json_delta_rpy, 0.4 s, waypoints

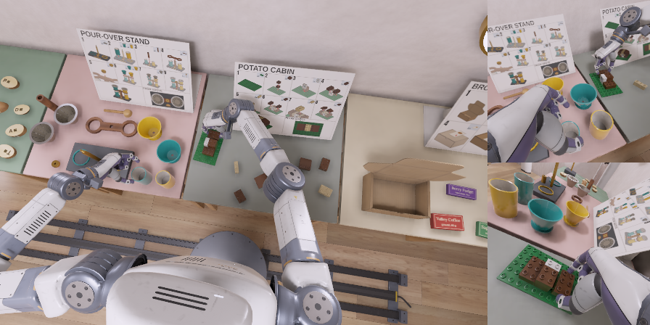R 589 116 842, -17 2 -98, 14 99 0, 28, tips 15 17 124, 15 74 125, 6 45 63, -10 43 56, -22 42 51. L 368 353 952, -1 -50 -87, -100 1 0, 40, tips 15 -9 124, 15 -84 125, 7 -43 74, -10 -40 66, -21 -39 60. Base. Camera 198 -68 1904, 26 4 -96, 15 -99 0

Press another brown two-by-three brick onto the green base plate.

{"right": {"position": {"x": -4.6, "y": 2.7, "z": -4.9}, "rotation": {"roll": 0.0, "pitch": 0.0, "yaw": 0.5}, "grip": 0.13, "thumb": {"thumb_x": 1.1, "thumb_y": 17.0, "thumb_z": -3.0}, "index": {"index_x": 2.7, "index_y": -16.8, "index_z": -3.8}, "middle": {"middle_x": 0.0, "middle_y": -0.7, "middle_z": -0.4}, "ring": {"ring_x": -0.1, "ring_y": -0.6, "ring_z": 0.2}, "little": {"little_x": 0.5, "little_y": -0.4, "little_z": 0.4}}, "left": {"position": {"x": 0.1, "y": 0.2, "z": -0.1}, "index": {"index_x": 0.3, "index_y": -0.2, "index_z": -0.1}, "middle": {"middle_x": 0.0, "middle_y": 0.0, "middle_z": 0.1}, "ring": {"ring_x": 0.0, "ring_y": 0.0, "ring_z": 0.1}, "little": {"little_x": 0.6, "little_y": -0.1, "little_z": -0.5}}, "base": {"forward": 0.0, "left": -0.1, "turn_left": 0.0}}
